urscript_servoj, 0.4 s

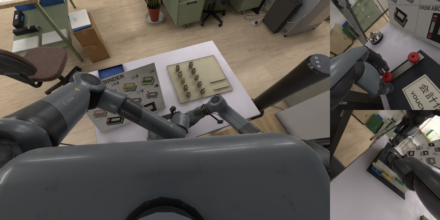R joints -1 34 -30 68 -87 69 58, 323 -156 727, -3 25 -97, -25 94 24, 27, tips 58 103 74, 33 141 98, 6 152 102, -22 145 97. L joints 58 13 -111 103 69 -97 -144, 247 29 787, 0 0 -100, 20 -98 0, 30, tips 17 -24 124, 26 -70 125, 6 -70 125, -13 -40 65. Torso joints 771. Base. Head -4 68. Camera 104 -4 1500, 38 -2 -93, -7 -100 0
servoj([-0.0234, 0.5983, -0.5204, 1.1916, -1.5258, 1.2065, 1.0091]) # right
rq_move(183) # right
set_thumb([0.058, 0.103, 0.074]) # right
set_index([0.033, 0.141, 0.098]) # right
set_middle([0.006, 0.152, 0.102]) # right
set_ring([-0.022, 0.145, 0.097]) # right
servoj([1.0102, 0.2276, -1.9354, 1.8054, 1.2041, -1.6848, -2.5106]) # left
rq_move(176) # left
set_thumb([0.017, -0.024, 0.124]) # left
set_index([0.026, -0.070, 0.125]) # left
set_middle([0.006, -0.070, 0.125]) # left
set_ring([-0.013, -0.040, 0.065]) # left
set_torso([0.771])
set_base([0.000, 0.000, 0.0000])
set_head([-0.0663, 1.1855])

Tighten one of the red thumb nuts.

servoj([-0.0210, 0.6084, -0.5415, 1.2082, -1.5859, 1.1598, 1.0575]) # right
rq_move(222) # right
set_thumb([0.058, 0.104, 0.074]) # right
set_index([0.032, 0.140, 0.098]) # right
set_middle([0.006, 0.131, 0.120]) # right
servoj([0.8444, 0.4296, -1.6469, 1.7698, 1.4120, -1.5129, -2.0112]) # left
rq_move(178) # left
set_index([0.025, -0.070, 0.124]) # left
set_ring([-0.013, -0.040, 0.066]) # left
set_torso([0.770])
set_base([0.000, 0.000, 0.0001])
